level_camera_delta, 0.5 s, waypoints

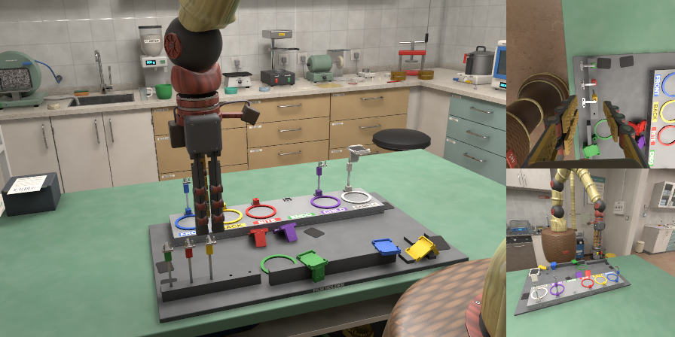R -88 314 659, -1 100 5, -27 -5 96, 44. Base. Camera 483, -1 34 94, 100 3 0

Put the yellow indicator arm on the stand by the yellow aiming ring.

R501534503500500501500 B500500500
